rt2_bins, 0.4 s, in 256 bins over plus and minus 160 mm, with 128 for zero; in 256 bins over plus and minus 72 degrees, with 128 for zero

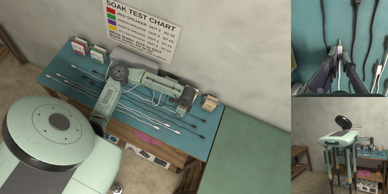R 631 -321 19, 0 -3 -100, -100 -1 0, 10. Base. Camera 87 -270 1225, 41 13 -90, 44 -90 7

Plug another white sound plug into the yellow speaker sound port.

0 130 133 157 128 128 144 255 128 128 128
